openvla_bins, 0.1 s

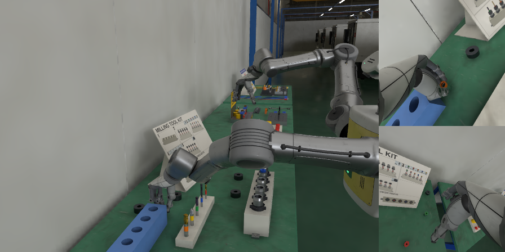R 267 -125 1632, 3 97 25, -59 -18 78, 104, tips 9 -10 133, 25 112 135, 7 113 135, -11 113 131. L -91 294 1204, 2 97 26, 76 15 -63, 16, tips 16 -34 135, 26 -66 135, 7 -66 136, -11 -43 71. Base. Camera 627, -2 -97 -25

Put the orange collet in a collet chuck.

128 128 128 128 128 128 255 128 128 128 128 128 128 128 128 128 128 128 128 128 128 128 128 128 128 5 128 123 128 128 126 127 128 132 128 128 128 128 128 128 128
